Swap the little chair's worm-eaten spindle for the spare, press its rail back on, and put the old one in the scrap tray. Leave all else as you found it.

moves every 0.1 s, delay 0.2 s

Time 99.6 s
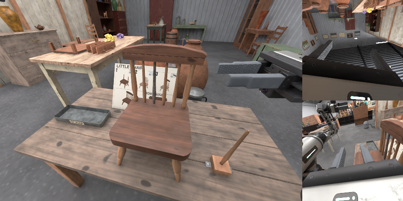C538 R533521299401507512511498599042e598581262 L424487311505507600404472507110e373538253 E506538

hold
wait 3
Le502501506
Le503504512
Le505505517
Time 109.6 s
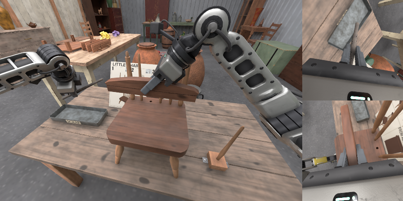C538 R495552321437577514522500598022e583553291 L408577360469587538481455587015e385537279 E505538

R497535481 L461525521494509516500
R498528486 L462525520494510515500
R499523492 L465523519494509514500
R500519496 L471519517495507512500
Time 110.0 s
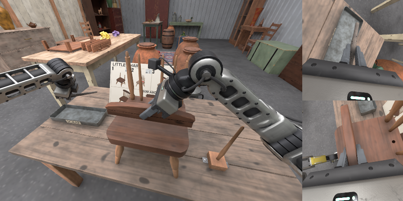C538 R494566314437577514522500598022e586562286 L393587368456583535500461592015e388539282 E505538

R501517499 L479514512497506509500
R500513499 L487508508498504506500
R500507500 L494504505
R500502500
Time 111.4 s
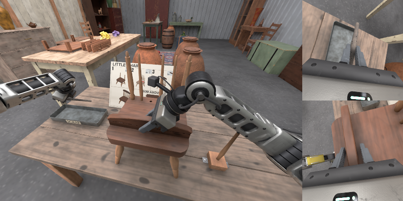C538 R494575312437577514522500598042e588568282 L381595375446577534516469594015e393542287 E505538

R503472499
R508464497
R524466493500499500500
R540473489
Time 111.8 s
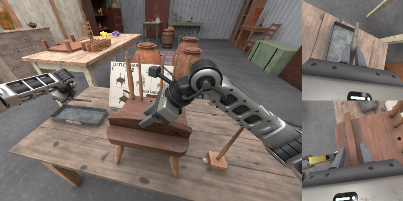C538 R496564311437577514522500598042e587562285 L381595375446577534516469594015e393542287 E505538

R549478487500499501500
R551481486
R551483486500499501500e535496472
R551482486
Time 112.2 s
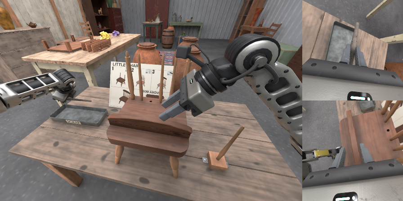C538 R515554306436576514521500598042e602558278 L381595375446577534516469594015e393542287 E505538

R551482486500499500500
R551482486500498500500
R551482486
R552482486
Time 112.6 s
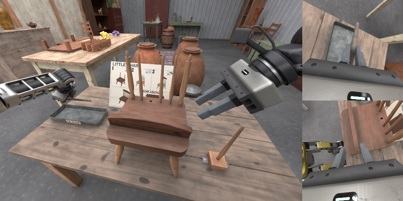C538 R536546300435575513519499598042e615554264 L381595375446577534516469594015e393542287 E505538

R552483486500499501500
R552485486
R553491487499500501500e520482450
R551499489500500501500e515486450 Le499496500
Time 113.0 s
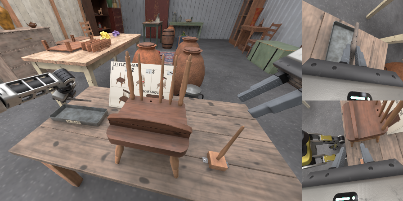C538 R558538294434574513518499598042e625550248 L380595375446577534516469594015e393542287 E505538

R540511494500501502500e505507467
R527523499500502502500e496528484 L500499500
R521529501500503502500e491536491
R516538503500505502500e491533483
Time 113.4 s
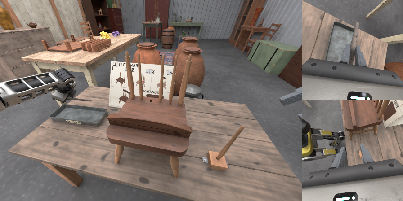C538 R575542291432572514520499598042e628551233 L380595375446577534516469594015e392541287 E505538

R511548506500506502500e492526473
R506554508501505502500e491523470
R504555508501505503500e486527476
R503556509501506503500
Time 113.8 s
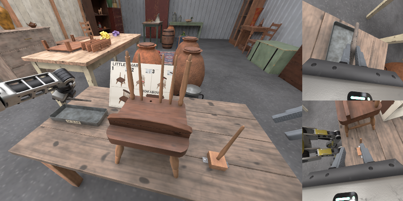C538 R580561293431569520527499596042e624564224 L380595375446577534516469594015e392541287 E505538

R503555509501506503500
R502550508500506502500
R502543507500505502500
R502532505500503502500
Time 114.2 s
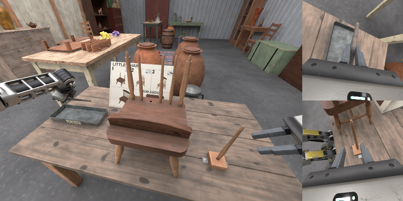C538 R581584297429566526535500594042e616577216 L380595375446577534516469594015e392541287 E505538

R501522503501502501500
R500512502
R500504501500501500500
hold
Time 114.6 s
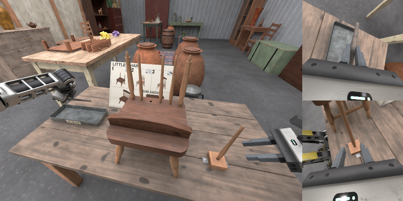C538 R582594298429564529538500593042e612581214 L380595375446577534516469594015e392541287 E505538

hold
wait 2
R495505502
R489510504
R482516506
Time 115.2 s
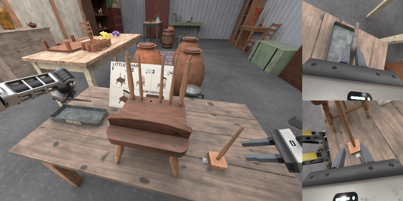C538 R582594299429564529538500592042e612581214 L380595375446577534516469594015e393541287 E505538

R478519508
R477519508
R480517507
R484514506
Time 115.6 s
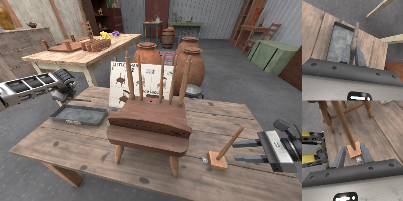C538 R573602302429564529538500592042e609584216 L380595375446577534516469594015e392541287 E505538

R488511505
R494506503
hold
hold
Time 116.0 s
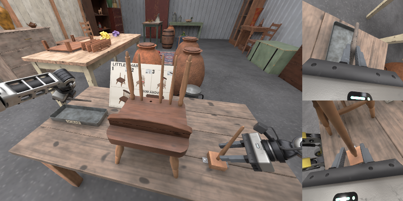C538 R567607304429564529538500592042e607587217 L380595375446577534516469594015e393541287 E505538

R500500500500500500460
R500500500500500500460
R500500500500500500476
hold
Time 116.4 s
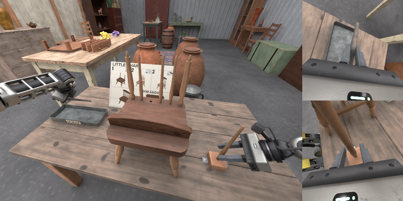C538 R567607304429564529538500592024e607587217 L380595375446577534516469594015e392541287 E505538

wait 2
R500493500
R500484500
R499477501
R495473502500502500500e504497507
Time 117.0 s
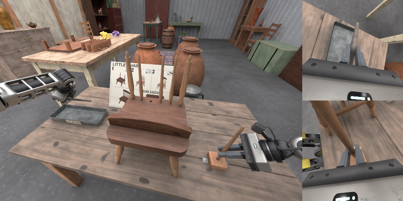C538 R567605304429564529538500592015e608586218 L380595375446577534516469594015e392541287 E505538

R487469506500506500500e502500510
R478466510500509500500
R472463513500512500500
R469461514500513500500
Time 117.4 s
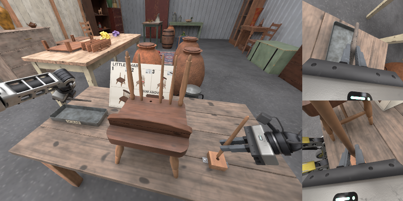C538 R563593306431565533544500590015e609585222 L380595375446577534516469594015e392541287 E505538

R468459514500514501500e499497536
R468459515500514501500e495496544
R468459515500514501500e492493551
R468459514501514500500e488489558
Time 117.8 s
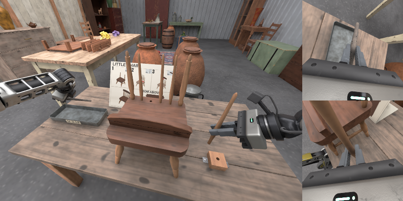C538 R550576312439565546560500580015e609583237 L380595375446577534516469594015e392541287 E505538

R468459514500514500500e481486563
R469458514500514501500
R469458514500514501500
R468459514500514500500e476457558
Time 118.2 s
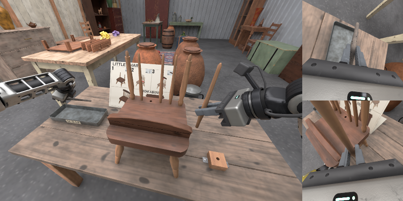C538 R537559318450565557575500566015e602576264 L380595375446577534516469594015e392541287 E505538

R467462515500515500500e481444551
R468467516500517500500e480440542
R469477517500518501500e478447532
R471487518501518501500e475455524
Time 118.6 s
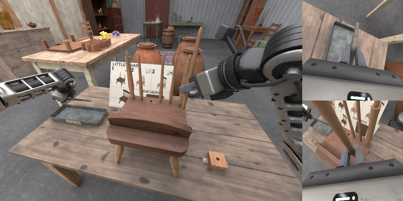C538 R523542324464565567588500548015e592555286 L380595375446577534516469594015e392541287 E505538

R475500518501518500500e474465518
R478510518500519500500e475471514
R480519517500519501500e478475510
R482524517500518501500e477480508
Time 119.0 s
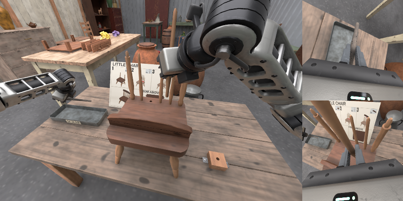C538 R511539332484564575598499522015e581538294 L380595375446577534516469594015e392541287 E505538

R483528516500518500500e473485508
R484530516500518500500e470487506 Le500499500
R487527516500515500500e474484504
R491522518500512501500e480484502
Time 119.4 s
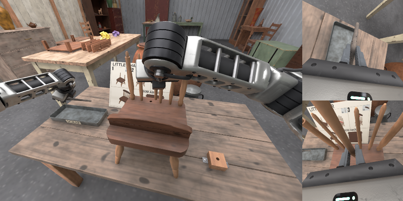C538 R504550340505564576600499494015e569531298 L380595375446577534516469594015e392541287 E505538

R496516520500507501500e486489501
R501510522500503500500e496494500
R504507520500501500500
R503504516
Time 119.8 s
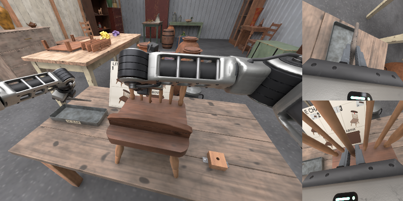C538 R501558348516564575598500479015e563526298 L380595375446577534516469594015e393540287 E505538

R502502509
hold
hold
hold
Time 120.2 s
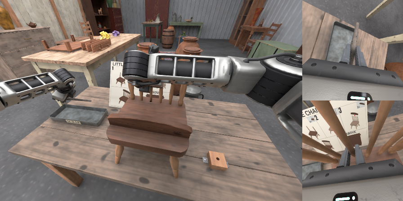C538 R502560354517564575598500478015e563527298 L380595375446577534516469594015e392540287 E505538

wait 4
R499503500
R499505500
R500506500
R500506499
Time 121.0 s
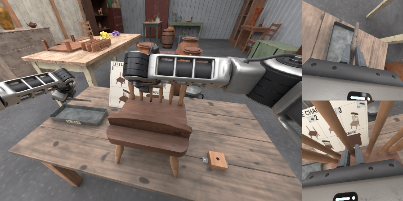C538 R502561354517564575598500478015e563527298 L380595375446577534516469594015e392540287 E505538

R500506499
R500506500
R500506500
R500506500
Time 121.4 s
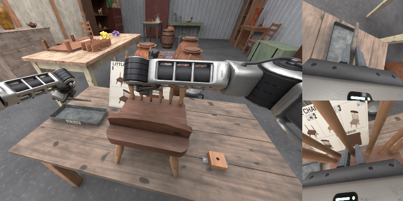C538 R502563353516564575598500479015e563528298 L380595375446577534516469594015e392540287 E505538

R500506500
R500506500
R500506500
R500506500
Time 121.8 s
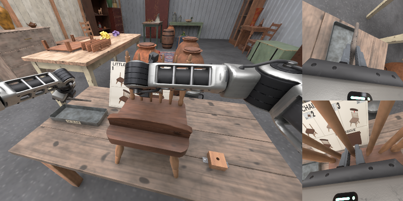C538 R502566353517564575598500478015e563530299 L380595375446577534516469594015e392540287 E505538

R500505500
hold
hold
R500500500499500500510
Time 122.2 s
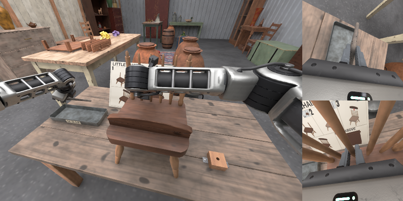C538 R502567354517564575598500479015e563531299 L380595375446577534516469594015e392540287 E505538

R500500500499500500504
R500500500
hold
R500500500500500500508
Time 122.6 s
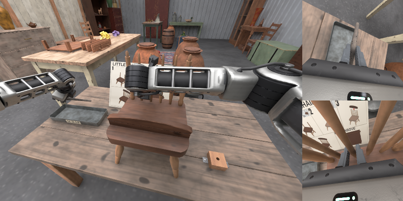C538 R502568353517565575598500479019e563531299 L380595375446577534516469594015e392540287 E505538

hold
hold
hold
R500499499
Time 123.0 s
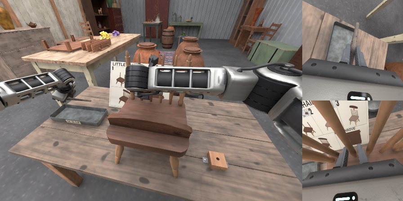C538 R502568353517565575598500479027e563531299 L380595375446577534516469594015e392540287 E505538

R499496495
R498491489501500500519
R497487483500497500500
R496486480499493500500
R497489482499488499500
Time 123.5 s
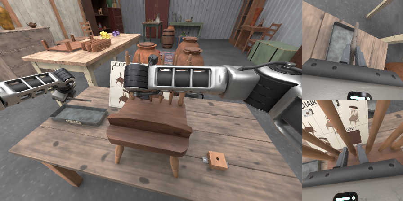C538 R501565350516564575598500479046e564529298 L380595375446577534516469594015e392540287 E505538

R498494485498484499500
R499498487498482499500
R499498487498482499500
R499498487498482499500
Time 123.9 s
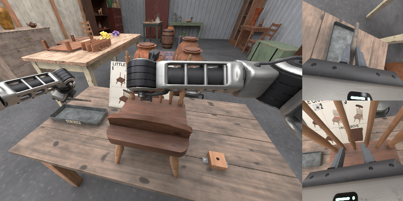C538 R500561343502566575600499498046e572527297 L380595375446577534516469594015e392540287 E505538

R499498486498482499500
R500499486498481498500
R500498486498481498500
R499498486498482499500
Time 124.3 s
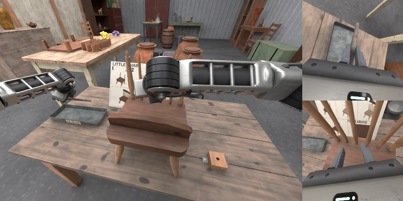C538 R499560337483568572597497525046e582528294 L380595375446577534516469594015e392540287 E505538

R499498486498482499500
R500498486498482499500
R500497485498482499500
R500498485498482499500e518497490
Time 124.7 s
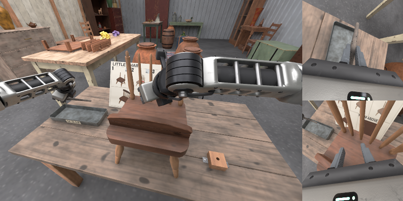C538 R499559331466570563586496551046e590528290 L380595375446577534516469594015e392540287 E505538

R500498485498481499500
R500498485498481499500
R500498484497482499500
R501498484497482499500
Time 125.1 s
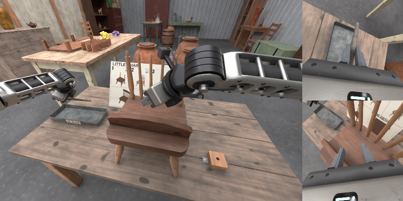C538 R499558324452572550569496572046e597528286 L380595375446577534516469594015e392540287 E505538

R501498485498481498500
R501498485498481499500
R501498484498482499500
R502498485498484499500
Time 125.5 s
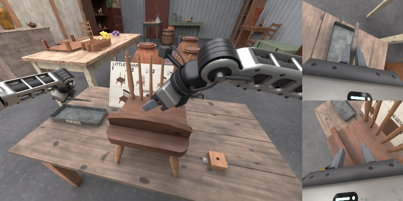C538 R499557318442575533547498588046e601529284 L380595375446577534516469594015e392540287 E505538

R501498488499486499500
R501499491499489499500
R501499494499493499500
hold
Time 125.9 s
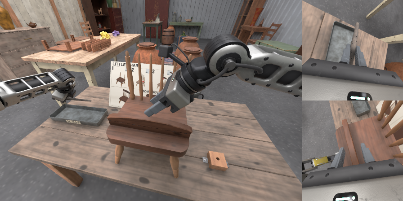C538 R500556312437576517526499597046e602530283 L380595375446577534516469594015e392540287 E505538

R500500499500499500500
hold
hold
R496507501
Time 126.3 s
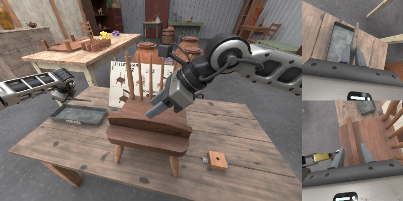C538 R500556311437576514521500598046e602530283 L380595375446577534516469594015e392540287 E505538

R491514502
R487521503
R487526503
R491529502e493511504
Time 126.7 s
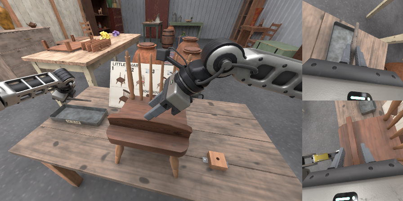C538 R498560311437576514521500598046e600533285 L380595375446577534516469594015e392540287 E505538

R495527501e498509501
R498522501
R499517500
R500509500
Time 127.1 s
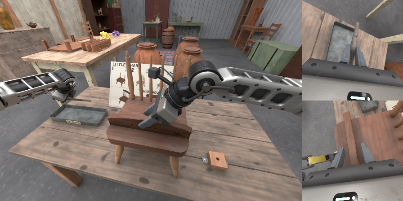C538 R494572312437576514522500598046e598538286 L380595375446577534516469594015e392540287 E505538

hold
R501500500
R500500500500500500460
R500500500500500500460
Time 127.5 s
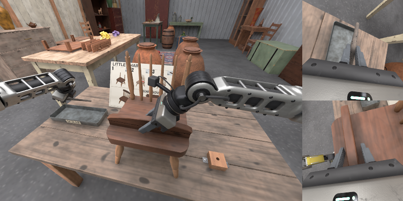C538 R494575312437576514522500598046e598539286 L380595375446577534516469594015e392540287 E505538

R500500500500500500469
hold
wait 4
R500493500
R500485501
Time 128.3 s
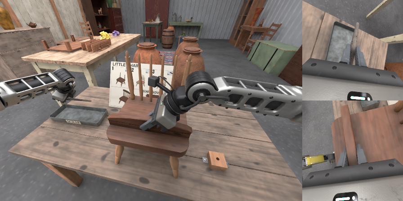C538 R494575312437576514521500598022e598539286 L380595375446577534516469594015e393540287 E505538

R501474506
R503467512
R504459518
R504456521
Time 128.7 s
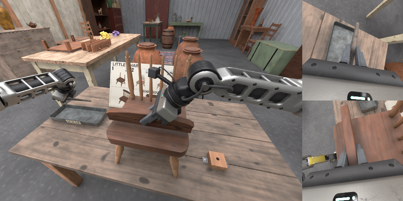C538 R495566315437577514522500598022e598534286 L380595375446577534516469594015e392540287 E505538

R504454523500501500500
R504454523
R504454523
R505454523
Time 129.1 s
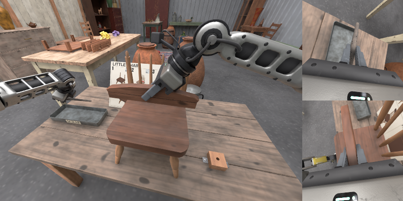C538 R497547324437577514522500597022e594526288 L380595375446577534516469594015e392540287 E505538

R505453523
R505454524
R506460527
R507467530
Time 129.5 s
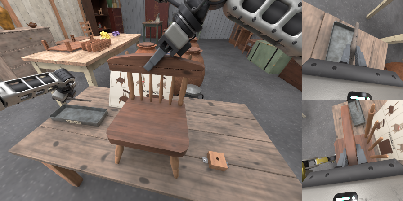C538 R499527334437577514522500598022e587517290 L380595375446577534516469594015e392540287 E505538

R507481531
R506493528501499500500
R505504521
R503508512
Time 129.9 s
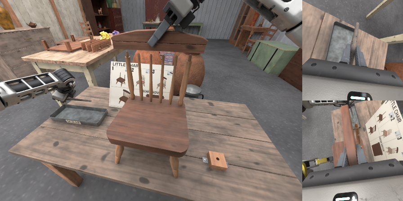C538 R502518346437577513521500598022e578512292 L380595375446577534516469594015e393540287 E505538

R502506506500501500500
hold
hold
hold
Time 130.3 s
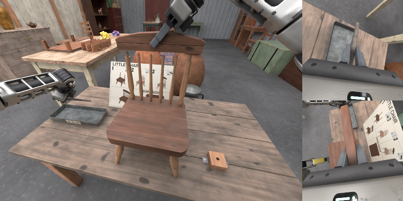C538 R503520350437577514521500598022e577513293 L380595375446577534516469594015e392540287 E505538

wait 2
R499500500
R499501500
R499503500
R500505500
R500506500
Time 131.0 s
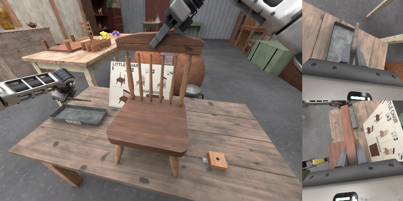C538 R502521350437577514521500598022e577513293 L380595375446577534516469594015e392540287 E505538

R500505499
R500505500
R500505500
R500506500
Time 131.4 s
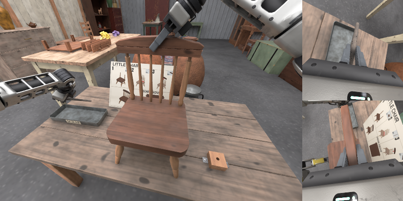C538 R502523350437577514522500598022e578514293 L380595375446577534516469594015e392540287 E505538

R500506500
R500506500
R500505500
R500505500
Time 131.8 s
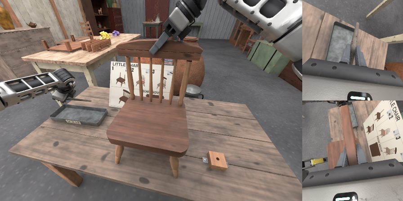C538 R502526350437577514521500598022e579516293 L380595375446577534516469594015e392540287 E505538

R500506500
R500509500
R500511500
R500513500
R500516500
R500517500
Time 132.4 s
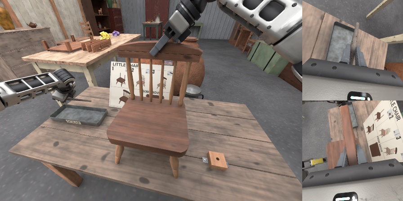C538 R502527350437576514521500598022e579517294 L380595375446577534516469594015e393540287 E505538

R500500500500500500500
hold
hold
hold
